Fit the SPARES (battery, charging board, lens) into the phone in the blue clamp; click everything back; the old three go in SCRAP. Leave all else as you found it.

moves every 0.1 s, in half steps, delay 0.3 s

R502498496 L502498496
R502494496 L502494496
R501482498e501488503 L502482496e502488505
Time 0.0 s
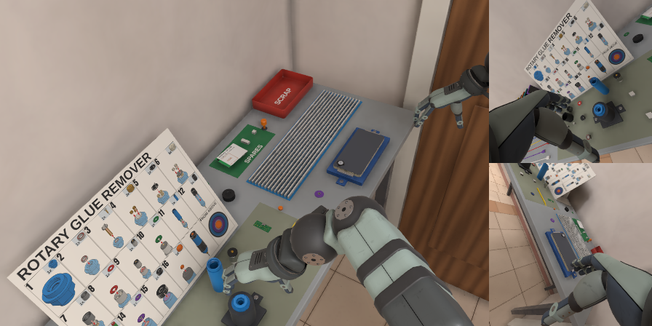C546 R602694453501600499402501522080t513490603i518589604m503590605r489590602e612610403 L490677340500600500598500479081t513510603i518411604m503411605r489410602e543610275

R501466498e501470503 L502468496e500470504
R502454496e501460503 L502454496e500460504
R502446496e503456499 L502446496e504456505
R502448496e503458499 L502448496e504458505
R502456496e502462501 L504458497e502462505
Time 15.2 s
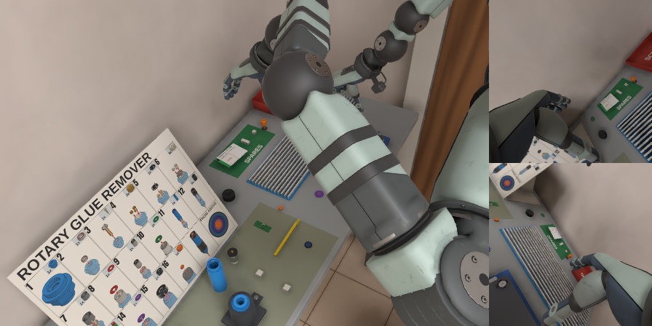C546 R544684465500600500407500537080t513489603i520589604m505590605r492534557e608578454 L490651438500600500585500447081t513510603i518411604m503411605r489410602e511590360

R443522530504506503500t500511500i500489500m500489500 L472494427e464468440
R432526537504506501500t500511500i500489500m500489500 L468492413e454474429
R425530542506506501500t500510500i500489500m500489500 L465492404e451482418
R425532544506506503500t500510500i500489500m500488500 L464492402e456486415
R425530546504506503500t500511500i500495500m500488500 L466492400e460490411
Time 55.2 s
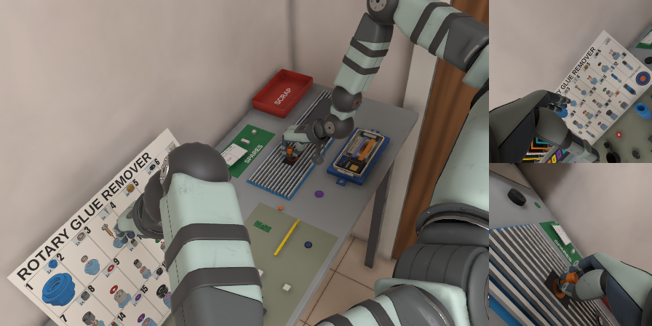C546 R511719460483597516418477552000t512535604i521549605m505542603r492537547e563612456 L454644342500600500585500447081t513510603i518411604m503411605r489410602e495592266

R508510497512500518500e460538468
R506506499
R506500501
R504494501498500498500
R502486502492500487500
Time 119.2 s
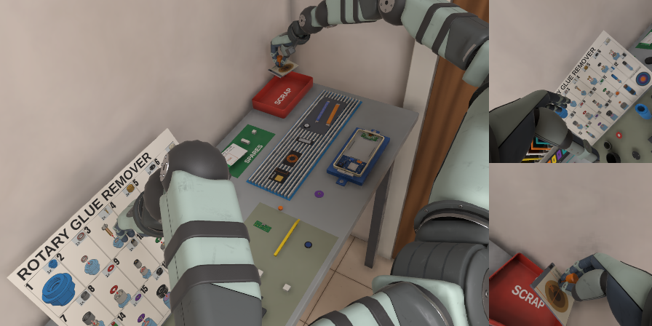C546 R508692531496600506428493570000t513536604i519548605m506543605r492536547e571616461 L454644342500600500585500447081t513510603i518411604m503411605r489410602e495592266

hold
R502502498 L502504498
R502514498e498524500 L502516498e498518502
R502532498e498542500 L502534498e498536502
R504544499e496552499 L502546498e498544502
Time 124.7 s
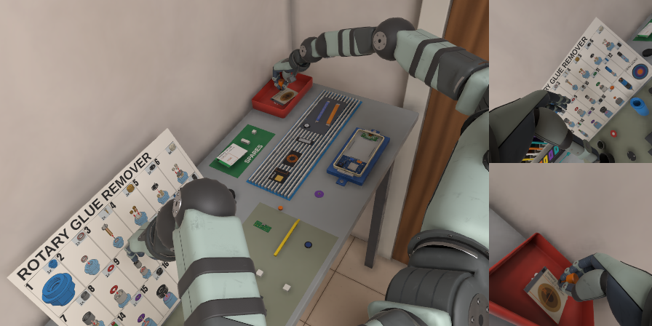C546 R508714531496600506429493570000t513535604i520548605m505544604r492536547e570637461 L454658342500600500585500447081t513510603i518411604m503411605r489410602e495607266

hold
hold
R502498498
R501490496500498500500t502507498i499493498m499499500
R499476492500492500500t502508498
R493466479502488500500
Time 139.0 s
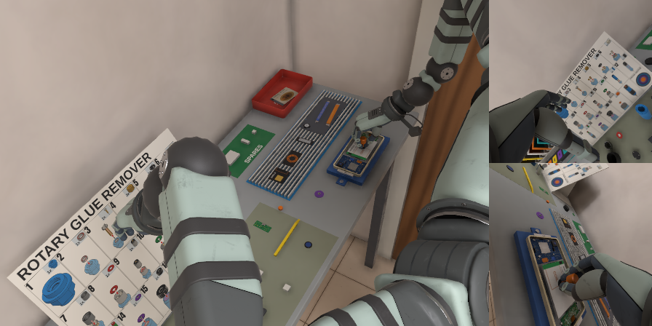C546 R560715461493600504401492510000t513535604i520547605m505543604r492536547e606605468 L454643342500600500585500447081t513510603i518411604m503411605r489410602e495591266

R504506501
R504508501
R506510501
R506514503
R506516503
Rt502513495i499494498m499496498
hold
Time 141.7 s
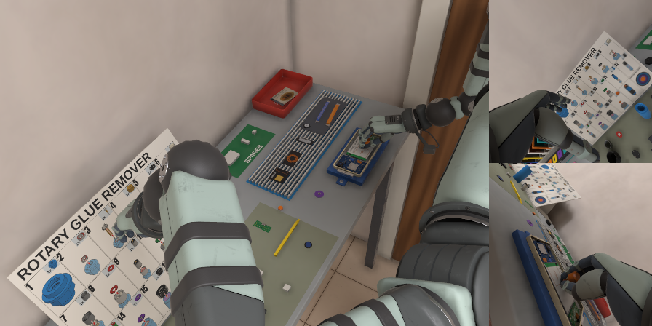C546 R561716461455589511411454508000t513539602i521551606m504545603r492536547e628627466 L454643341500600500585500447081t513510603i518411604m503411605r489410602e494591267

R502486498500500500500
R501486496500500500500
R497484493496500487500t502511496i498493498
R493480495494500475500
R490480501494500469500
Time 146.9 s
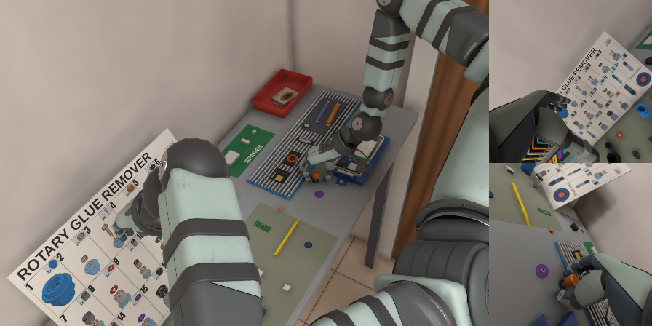C546 R527721438494600500401494513025t512521605i520558606m505560605r492534554e568610459 L454643342500600500585500447081t513510603i518411604m503411605r489410602e495591266

R502488498
R502478500
R502468500
R502456498
R502446498
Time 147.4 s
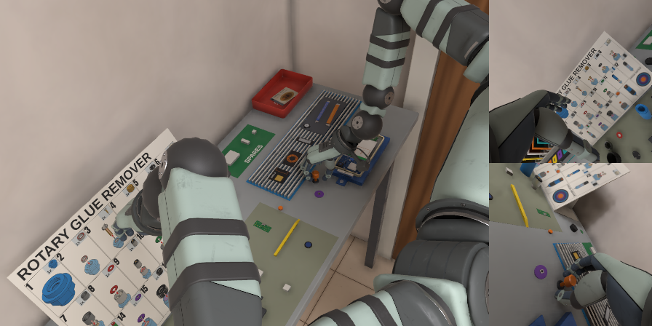C546 R527719438494600500401494513023t512521605i519557606m505557606r492534555e569609459 L454643342500600500585500447081t513510603i518411604m503411605r489410602e495591266

R502444498
R502462498
hold
hold
hold
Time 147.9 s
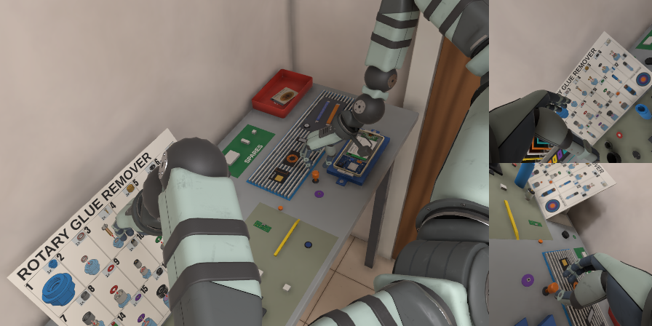C546 R527706438494600500401494513023t512521605i519557606m505557606r492534555e572597457 L454643342500600500585500447081t513510603i518411604m503411605r489410602e495591266

hold
hold
Rt500497501i500505501m500497498
Rt500487502i498515502m499486488
Rt500477500i496525500m499482474
Rt500473498i494526497m500484465
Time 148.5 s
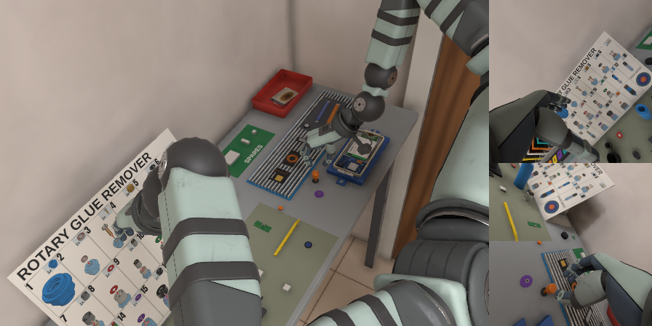C546 R527706438494600500401494513023t512521605i519557606m505557606r492534555e573595457 L454643342500600500585500447081t513510603i518411604m503411605r489410602e495591266

Rt501479497i495518496m501493470
Rm501498482
hold
hold
hold
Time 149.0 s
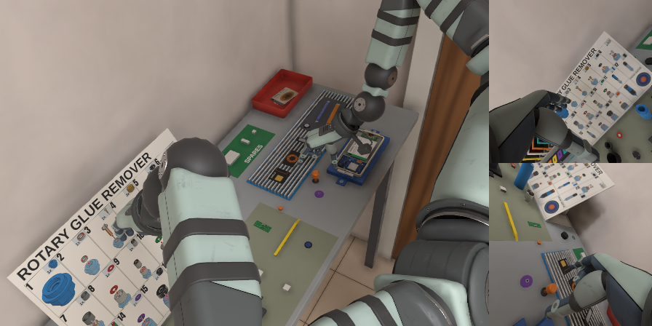C546 R527706438494600500401494513054t512494605i514586605m505537570r492534555e573595457 L454643342500600500585500447081t513510603i518411604m503411605r489410602e495591266

R513500510498508500500t500502500i500491500
R525502520498514498500t500506501i500488496
R540506532500516498500t500508500i500486491e534506519
R552508544500516498500t500510496i500489488
R565510556498516498500t499511490i500490491
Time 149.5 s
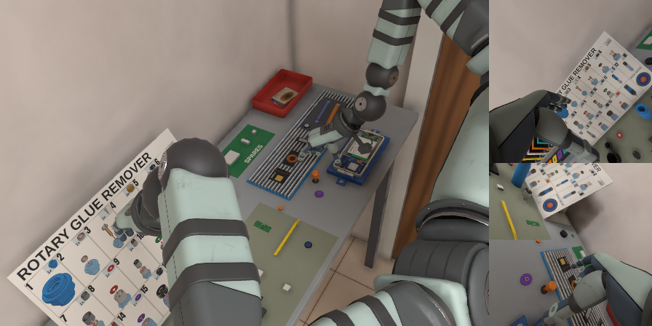C546 R528706439495600500402495517056t513491604i513584604m505537563r492534555e573595457 L454643342500600500585500447081t513510603i518411604m503411605r489410602e495591266

R574510563500516498500t500511488i501490496
R575512565500516498500t500510490i501490499
R575512565500516498500t501510494i501490500
R576512563500516498500t501510498i501489500
R574512561500516498500t501510499i501495500
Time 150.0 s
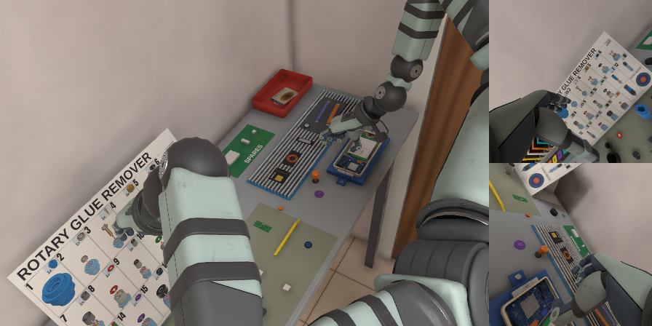C546 R544709453497600500405497532031t513507594i514565592m505537563r492534555e587597463 L454643342500600500585500447081t513510603i518411604m503411605r489410602e495591266

R563510554500516498500t501510500i501495500
R551510542500518498500
R534512527500518498500t501507500
R524514518500516498500t499497499i500497499m500500499
R513512508t500497500i500499500m500500499
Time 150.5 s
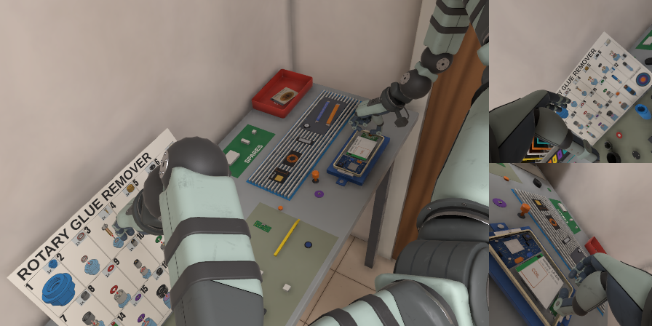C546 R562712470498600500411499546011t514522591i515554592m505537563r492534555e603598466 L454642342500600500585500447081t513510603i518411604m503411605r489410602e495591266

R506506503t500499500m500500499
R502502500t501503500m500500501
Rt500505500m500500501
Rt500502499i500498499m500500501
Rt500501500i500501500
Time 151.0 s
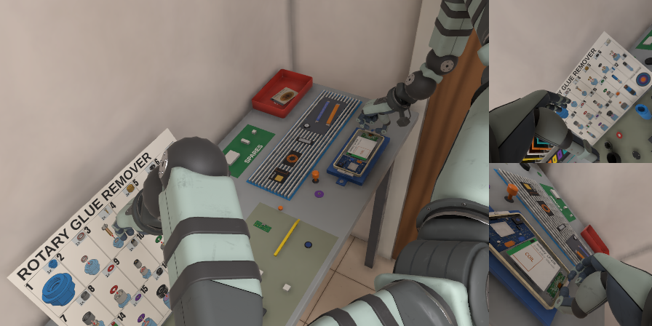C546 R567715473499600500416500554008t515523591i515551592m505537562r492534555e606601467 L454643342500600500585500447081t513510603i518411604m503411605r489410602e495591266

Rt500501500
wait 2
R501508496
R501516496
R503516496
R502514498
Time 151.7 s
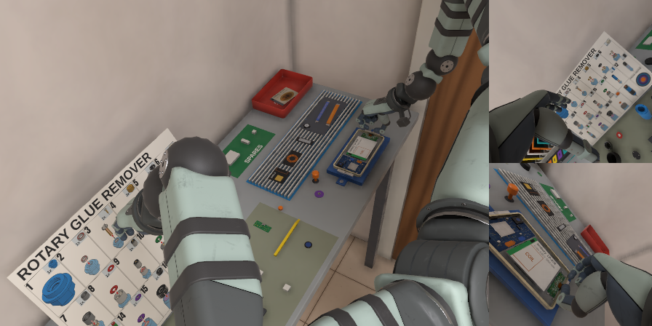C546 R567715473499600500416500554005t515527591i515552592m505536563r492534555e606601467 L454643342500600500585500447081t513510603i518411604m503411605r489410602e495591266

R500510498
R501506496
R500506498
R502508498
R502506498
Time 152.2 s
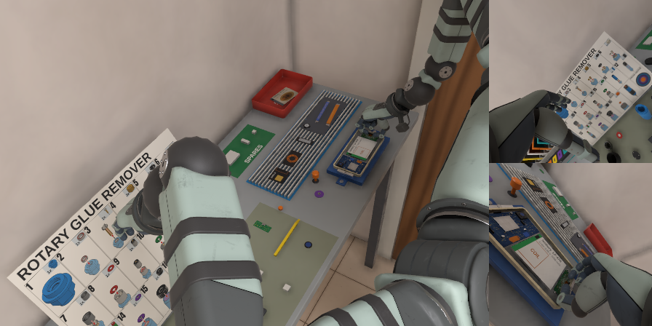C546 R567719473500600500416500554005t515527591i515552592m505536563r492534555e606605468 L454643342500600500585500447081t513510603i518411604m503411605r489410602e495591266

hold
hold
Ri499500500
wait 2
Rt500503500i500497500
Rt500504500i501495500
Rt500504500
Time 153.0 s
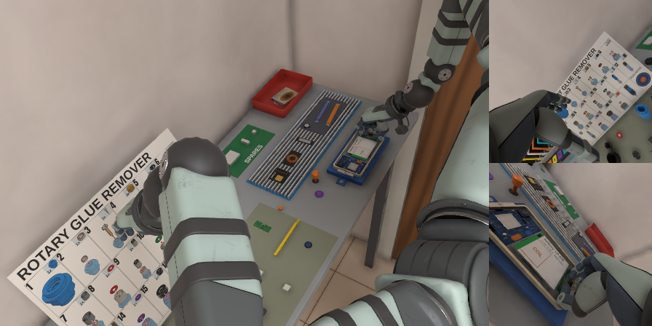C546 R566721473499600500416500553004t515527590i515552591m505536563r492534555e606607469 L454643342500600500585500447081t513510603i518411604m503411605r489410602e495591266

Rt500503500i500498500
Rt500503500i500501500
Rt500498500i500499500
Rt501504497i501493497m500500498r500500499
Rt502510493i503487493m500500497r500500497
Rt502515490i503484489
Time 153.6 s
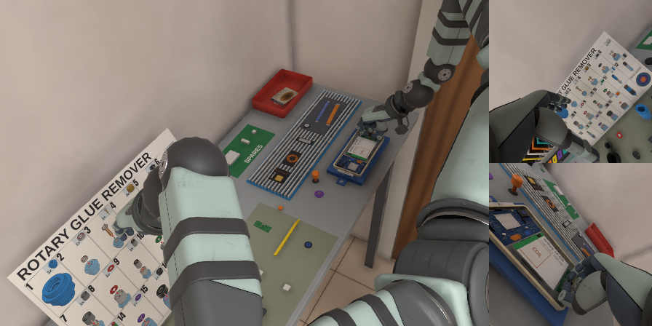C546 R566721473499600500416499553000t515531591i515549592m505536563r492534555e606607469 L454643342500600500585500447081t513510603i518411604m503411605r489410602e495591266

Rm500500497
Rt502516490i503483489m500500497r500500498
Rr500500498
Ri503483489m500500497r500500498
Rr500500498
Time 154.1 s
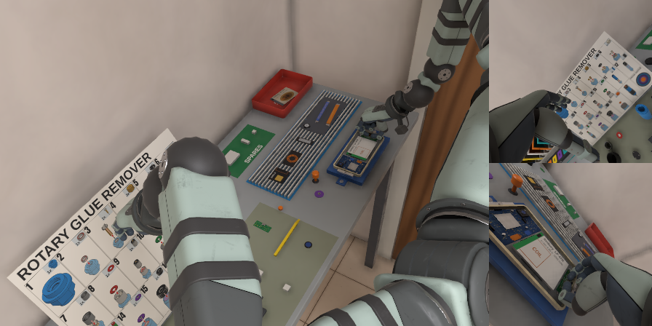C546 R566721473499600500416499554000t515531590i516549591m505537559r492534552e606607469 L454643342500600500585500447081t513510603i518411604m503411605r489410602e495591266

hold
Rm500500498r500500498
R505496497
R505492497
R505488497m500501498r500501499
R503486496
R503482496
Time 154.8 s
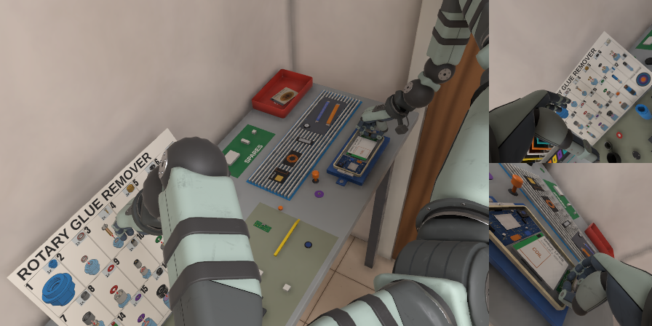C546 R566720473499600500416500553000t515532590i515549592m505537554r492534548e606607469 L454643342500600500585500447081t513510603i518411604m503411605r489410602e495591266

R502482498
R500480500r500501499
R498482502
hold
hold
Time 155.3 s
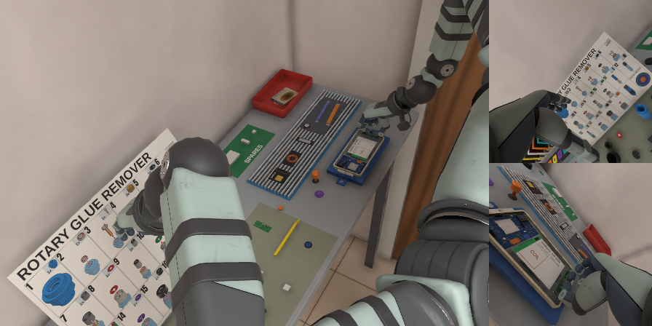C546 R567717472499600500416500554000t515532590i515549592m505538553r492535548e606604468 L454642342500600500585500447081t513510603i518411604m503411605r489410602e495591266

hold
R498486500500504500500
R491472507500506500500
R475464521500506500500
R461464535e474466486
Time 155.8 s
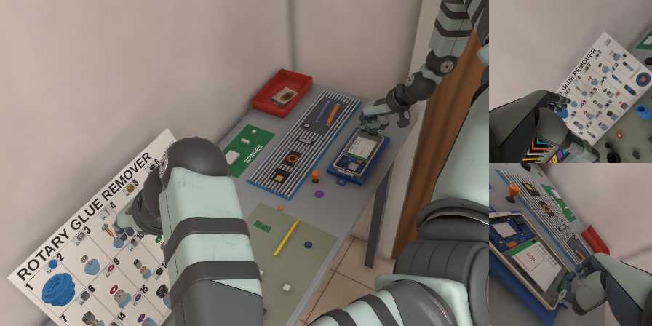C546 R567715473499600500416500554000t515532590i515549592m505538553r492536547e605601467 L454643342500600500585500447081t513510603i518411604m503411605r489410602e495591266

R442468550500504500500
R431474561500506500500
R428480564500506500500
R426478566500506500500
R426478564500506500500
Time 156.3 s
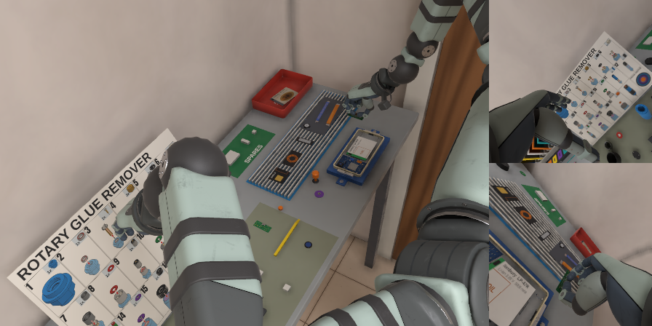C546 R558707481500600500418500558000t515532590i515549592m505538553r492536547e599593464 L454642342500600500585500447081t513510603i518411604m503411605r489410602e495591266

R426478566500506500500
R428480566500506500500
R428480566502506502500
R428480564502506502500
R428478566500506500500
